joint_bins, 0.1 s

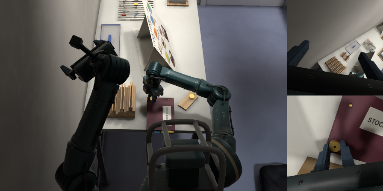R joints 80 44 -72 86 -98 100 -47, 526 -257 49, 1 0 -100, -100 5 -1, 22. L joints 162 10 -94 50 100 -99 54, 411 91 651, 85 4 -52, 16 -97 17, 110. Torso joints 267. Base. Camera -208 305 1331, 48 -34 -81, -55 -83 1

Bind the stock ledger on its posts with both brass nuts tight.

127 128 130 129 127 129 172 39 128 128 128 128 128 128 128 255 128 128 128 128
